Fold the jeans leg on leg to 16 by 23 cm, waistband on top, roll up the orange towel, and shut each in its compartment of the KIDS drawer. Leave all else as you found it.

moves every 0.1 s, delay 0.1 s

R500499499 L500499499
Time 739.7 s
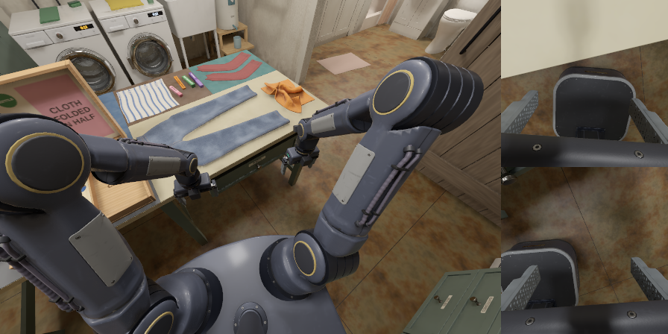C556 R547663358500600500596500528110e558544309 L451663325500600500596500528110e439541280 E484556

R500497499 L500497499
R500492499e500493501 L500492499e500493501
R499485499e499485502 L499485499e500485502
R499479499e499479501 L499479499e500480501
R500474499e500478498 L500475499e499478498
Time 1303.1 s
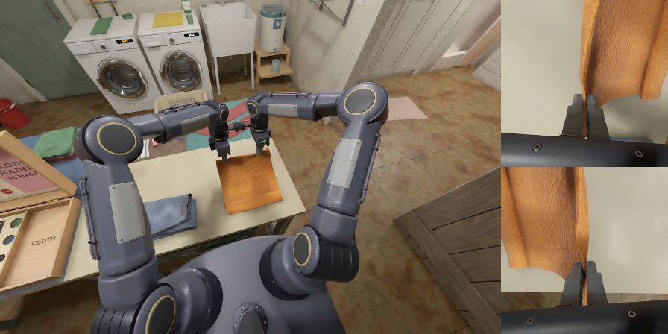C556 R508659377504599488472512595005e563571338 L472659366503599489527488405005e430570312 E484556

R497499508 L497499508
R500492497502500500500 L500492498501500500500
R502484489504500501500 L502484489503500501500
R505479482504500501500 L505479481504500501500
R506479478504500501500e514482481 L506479477504500501500
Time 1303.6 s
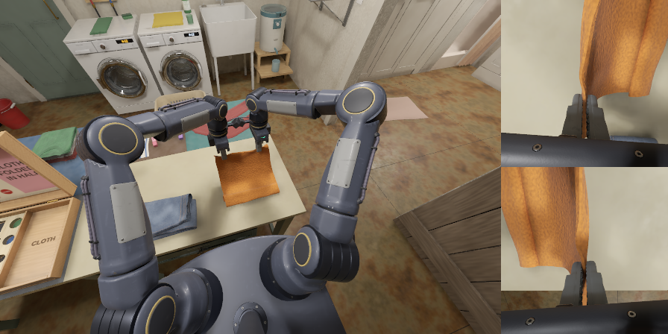C556 R508655379503600491472510595005e562570338 L471655368503600491528491404005e431571312 E484556

R505483477504500501500 L506483477504500501500
R506487478504500501500 L505487478505500501500
R506489477505500502500 L506489477505500502500
R507491476505500502500 L507491476505500502500
R506494479504500501500 L506494480504500501500
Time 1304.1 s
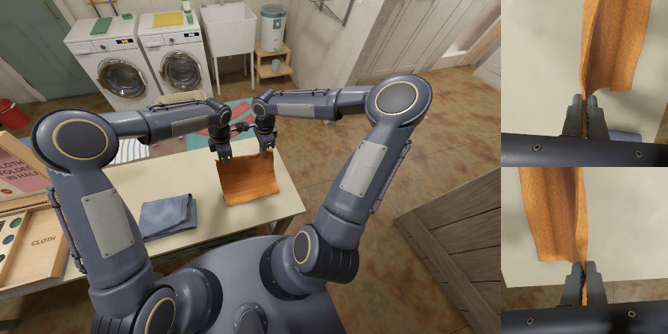C556 R511648367501600500472501596005e569560326 L475647356500600500528500404005e429558301 E484556

R504496485503500501500 L504496485503500500500
R501498492 L501498492
hold
hold
L500500499
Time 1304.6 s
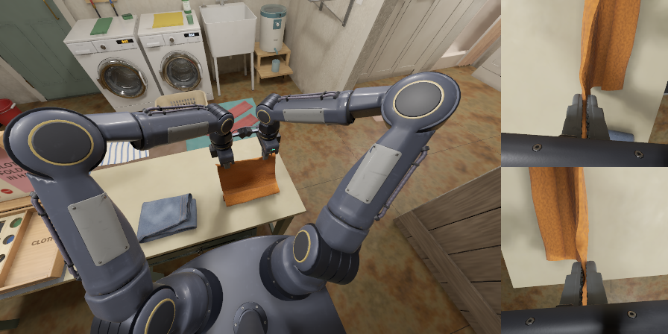C556 R513647362499600503472497596005e571555319 L476646352500600503528503404005e429554297 E484556

R500499499 L500500499501500501500
hold
hold
hold
hold
R498501504 L498501504
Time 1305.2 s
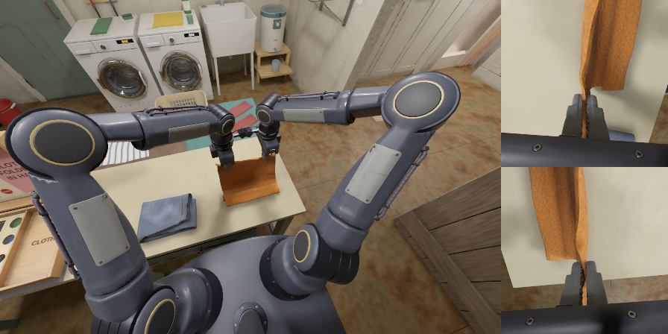C556 R513647362499600503472497596005e571555319 L476646352499600504528504404005e430554297 E484556

R496503510 L496503510
R493506517499500499500 L494506517499500500500
R492508520 L492508521
R492510522499500500500 L492511522499499499500
R493510521499500500500 L493511521499499499500
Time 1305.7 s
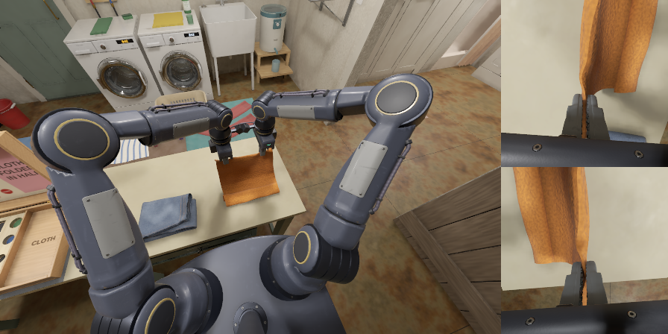C556 R510650370500600501472499596005e569559326 L474650360499600502528502404005e430558301 E484556

R493512521 L493512521499500500500
R492514520499500499500 L492513521499500500500
R493515520e490522521 L493515520499500500500
R493516520499500500500 L493516520499500499500
R494517519499500500500 L494518518498500499500
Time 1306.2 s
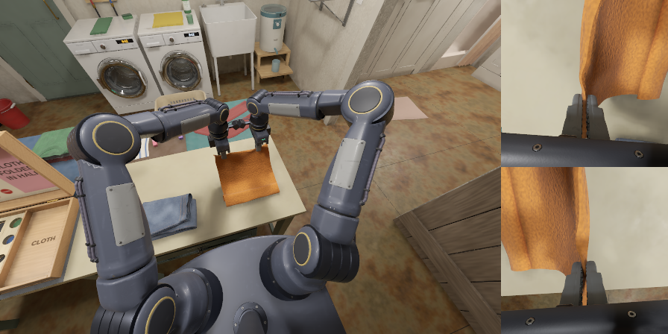C556 R507656381501600499472502596005e564569336 L471656370500600499528499404005e431567310 E484556

R494518517498500499500 L494518517
R494518516 L494519516499500500500
R495520515 L494519515
R495521513500500500500 L495521513
R495521512 L495522512500500500500
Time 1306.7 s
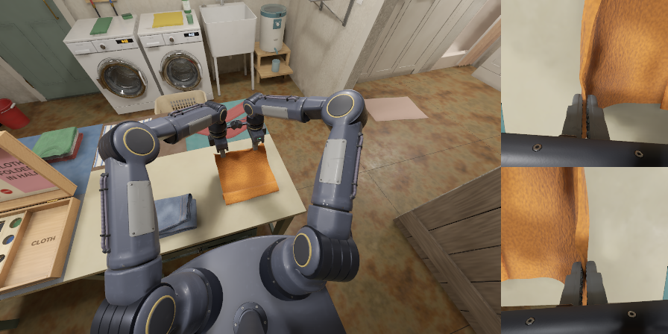C556 R504667390502600496472504596005e558579344 L468667380501600496528496404005e433579317 E484556

R496523511 L495523511
R496524510 L495523510
R496524509 L496524509
R497524508 L497524508
R498519505 L498520505
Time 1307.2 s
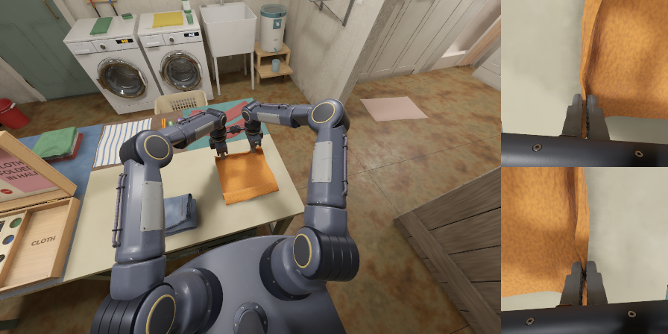C556 R502681397502600496472505596005e553589349 L465681387501600495528495404005e436590322 E484556

R499513503 L499513503
R499506500 L499506501
L499502499
R500499499
hold
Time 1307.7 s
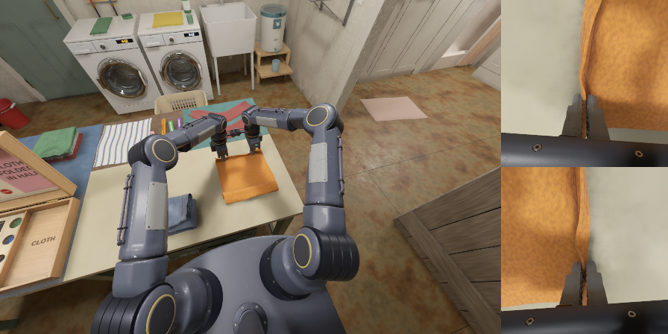C556 R501686398502600496472504596005e551594351 L465686388501600496528496404005e437596324 E484556

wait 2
R499499499500500500540 L500499499500500500540
R499499499500500500540 L500499499500500500540
R500499498500500500540 L500499498500500500540
R500499498500500500540 L499499498500500500540
R500499499500500500529 L499499499500500500536
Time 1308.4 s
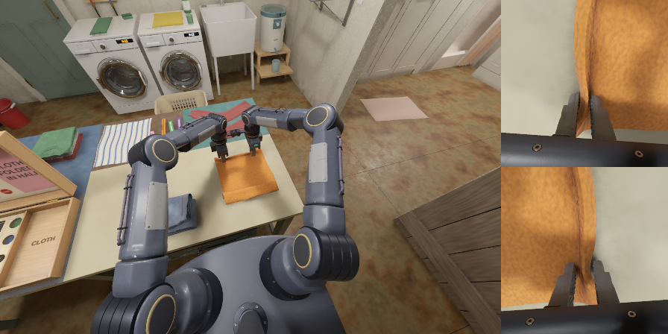C556 R501686398502600496472505596028e551594351 L465686388501600496528496404021e437596324 E484556

hold
hold
hold
hold
hold
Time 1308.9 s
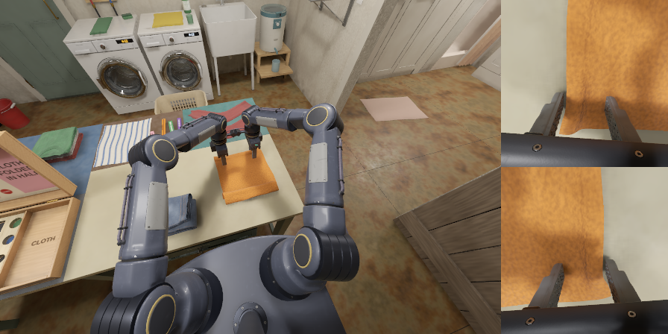C556 R501686399502600496472505596050e551594351 L465686388501600496528496404050e437596324 E484556

R499498498 L500498498
R499497498 L500497498
R500496497 L501496497500500499500
R500496496 L501496496
R500496495499500500500 L501496495
R501497494 L501496494
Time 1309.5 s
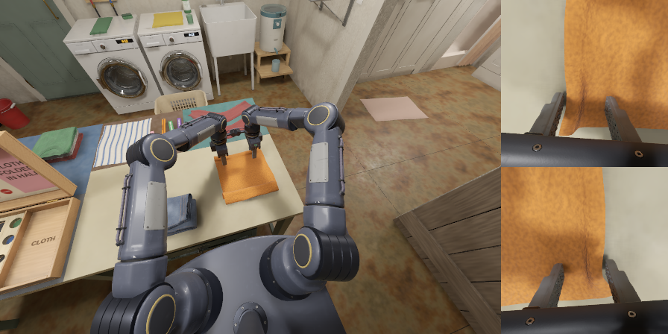C556 R501685398502600495472505596050e551593351 L465685387501600495528495404050e436595324 E484556

R501497495 L501497495
R501498496 L501499496
R500499497 L500499497
hold
hold
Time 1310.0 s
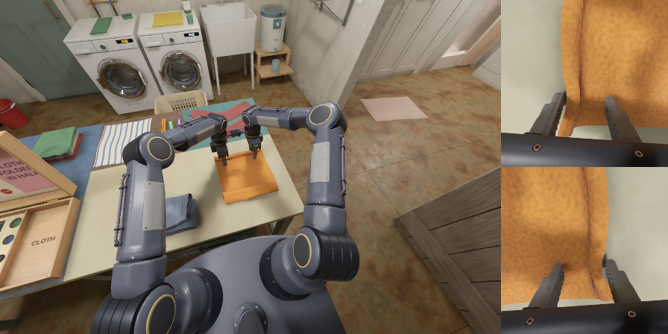C556 R502685396502600495472506596050e552592350 L466684385501600495528495404050e436593323 E484556

hold
R500499500501500500500 L499499500
R499499502 L499500501500501500500
R499500503e500507502 L499501502
R499501503 L499501503
R499502502 L499503502
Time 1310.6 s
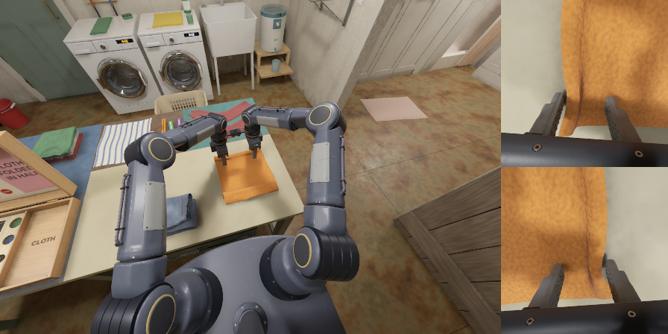C556 R501685397502600495472505596050e552592350 L465685387501600495527495404050e436594323 E484556

R499503500 L499504500
R500503499 L499504499
R500503499 L499503499
hold
hold
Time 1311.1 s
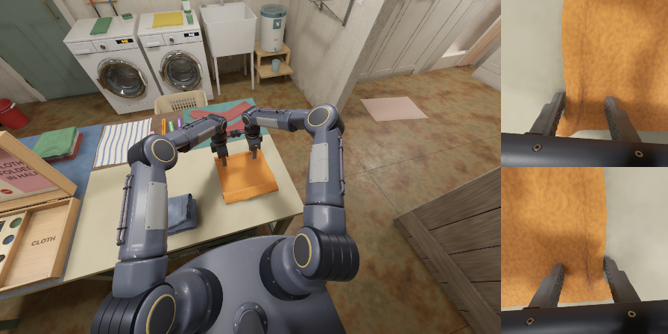C556 R501687398502600495472505596050e552594351 L465687387501600495527495404050e437596324 E484556

hold
R499500499
R500501499 L500501499
R500502499 L500503499
R500503498 L500503498
R499503498 L499503498
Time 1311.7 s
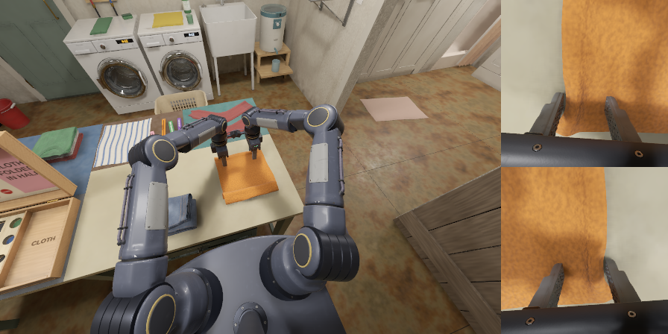C556 R501688398501600495472505596050e552595351 L465688387501600495527495404050e437596324 E484556

R500503498 L499503498
hold
hold
L500503498
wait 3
R500502499501501501497 L500503498500500500497
R500502498
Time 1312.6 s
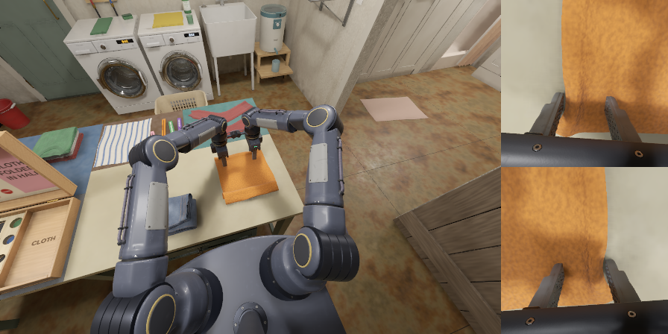C556 R501688398501600495472505596050e551595352 L465688388501600495528495404050e437597324 E484556

R500502498500500500500
R500502498500500500508 L500503498500500500508
R500502499500500500497 L500502498500500500497
hold
L500503498
